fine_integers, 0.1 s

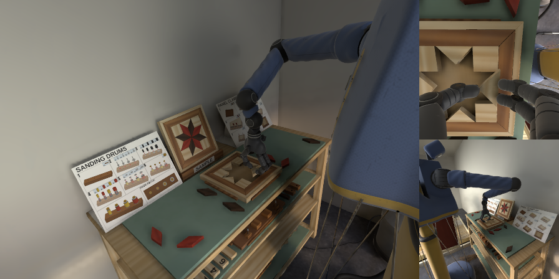R 507 -179 75, 0 -1 -100, -95 30 0, 32, tips 0 -29 159, 15 25 160, -15 25 161. Camera 132 752 773, 49 -74 -46, -86 -51 -10
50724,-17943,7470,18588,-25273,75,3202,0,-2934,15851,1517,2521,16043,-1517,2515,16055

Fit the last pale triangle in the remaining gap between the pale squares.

51063,-16710,6713,19294,-24859,-70,1730,0,-2242,15539,1517,1928,15816,-1517,1921,15827
